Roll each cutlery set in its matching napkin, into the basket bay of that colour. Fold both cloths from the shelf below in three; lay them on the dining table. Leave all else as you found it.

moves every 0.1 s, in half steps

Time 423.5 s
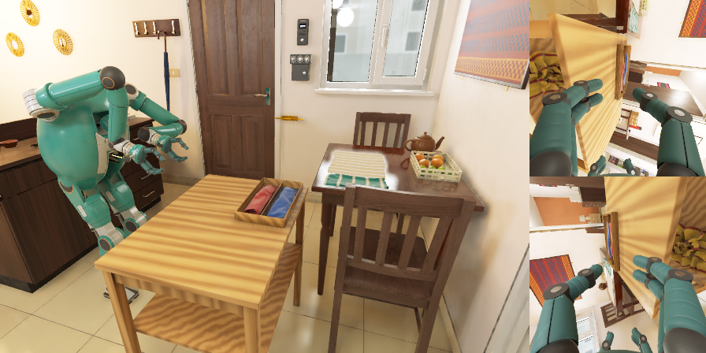C523 R383607549589534471467594510042t500470645i512529646m488529646e350517547 L398609593589534471533406490042t500530645i512471646m488471647e369596680

hold
R500502500 L500502500
R500514500500500502500e507516483 L500514500500500502500e498516500
R498530500e518538469 L498530500e498538498
R498542500502500502500e525558462 L498542500502500502500e500558496
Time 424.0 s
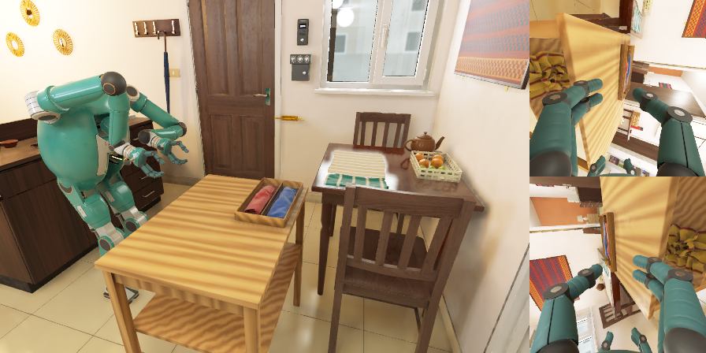C523 R383612549589536471466593511042t500470645i512529646m488529646e352522544 L397615593589536471534407489042t500530645i512471646m488471647e368600680

R500542500e525564462 L500544500e502566496
R500546502500500500500e525572464 L500548500500500500500e500570498
R500548500e522572468 L500548500e498568498
R502538500e516560475 L500536500e502560496
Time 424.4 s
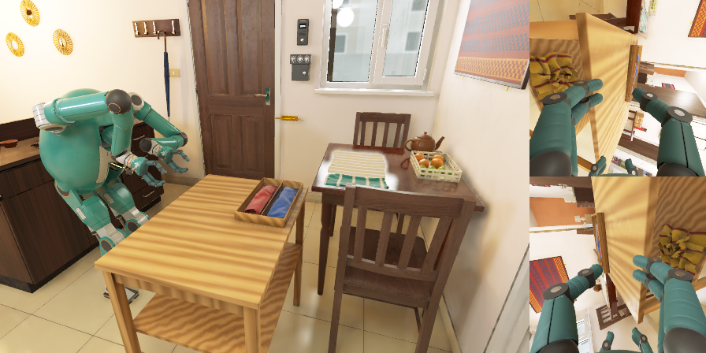C523 R383623549588537471465593511042t500470645i512529646m488529646e358537536 L397626593588537471535407488042t500530645i512471646m488471647e368615680

R500532500e515552481 L500530500e504556496
R500534500e513554481 L500536500e502556496
R502536500500500498500e511556481 L500538500e500556496
R502536500e511556481 L502536500498500498500e498554498
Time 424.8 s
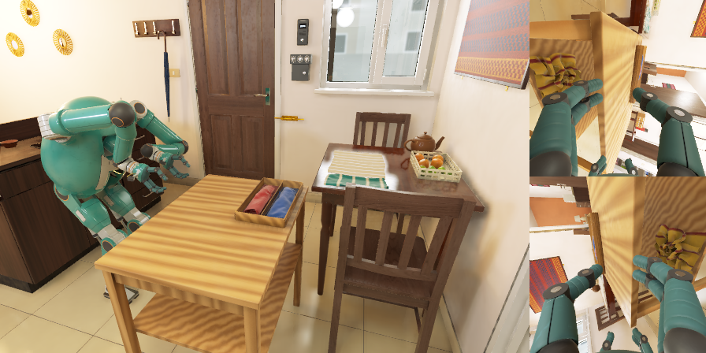C523 R383631549589536471466593511042t500470645i512529646m488529646e360549531 L397634593589536471535407489042t500530645i512471646m488471647e368628679

R500538500e509556483 L502536500e498554498
R500536500e507554483 L500534500e498552496
R500538500e507556481 L500538500e496552496
R500540500500500498500e507558481 L500540500e494552498
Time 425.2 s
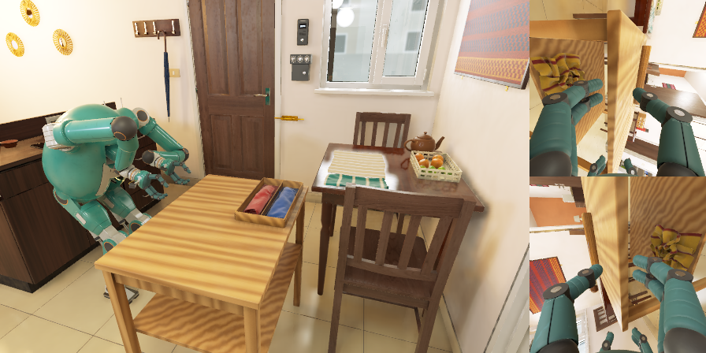C523 R383640549589536471466593511042t500470645i512529646m488529646e362561527 L398642593589536471534407489042t500530645i512471646m488471647e367640678

R502536500e505556482 L500538498500500498500e494550496
R502536500e504554480 L500536498e494550496
R500536498e502556478 L502536500e492550499
R500532500e502556476 L502532500e492550497
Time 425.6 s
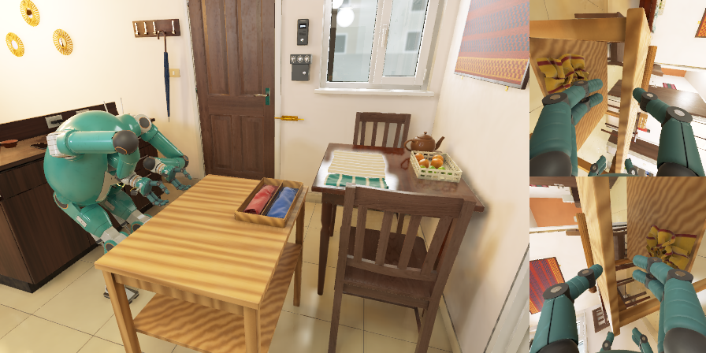C523 R383648549589535471467594511042t500470645i512529646m488529646e363574522 L398650593589535471533406489042t500530645i512471646m488471647e366651678

R500520500498498498500e500546476 L500520500e492544495
R500510498e498532478 L500508500500500498500e492528497
Re497514486 Le494508500
hold
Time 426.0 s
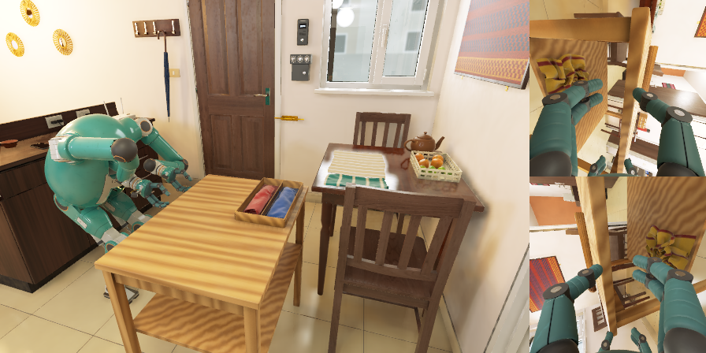C523 R383649549589534471467594510042t500470645i512529646m488529646e363581518 L398651593589534471532406489042t500530645i512471646m488471647e364657677

hold
hold
R500510502e503506512 L500510500
R500520502500502498500e510508527 L500520500500500498500
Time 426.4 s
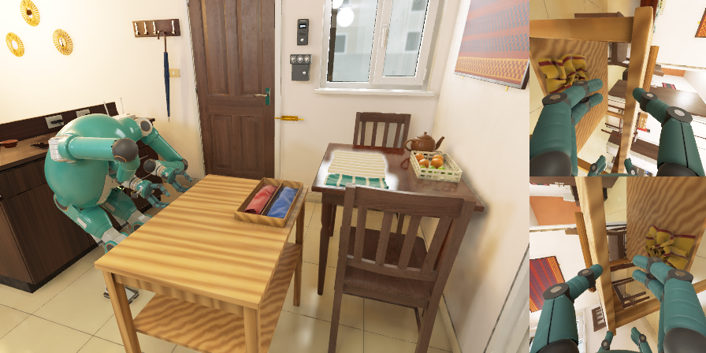C523 R383651549590534471468594510042t500470645i512529646m488529646e363581519 L398653592589534471532406489042t500530645i512471646m488471647e364657678

R500536502500502496500e516516545 L500538498
R500552502500502496500e517528557 L500552496498502496500
R500566502498502496500e515544559 L498566496498502494500
R502572502498502496500e508556556 L498574496498502494500
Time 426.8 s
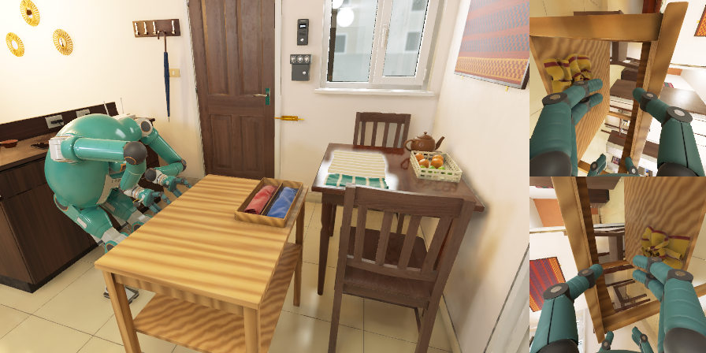C523 R384663549590530470471595509042t500470645i512529646m488529646e366588530 L398665592590530470529405490042t500530645i512471646m488471647e360658681

R500576502500502496500e503562544 L500576496498502496500
R500576502500502496500e496570530 L500576496498502496500
R500578502498502496500e492574521 L500576494498502496500
R500576502498502496500 L500576494500502496500
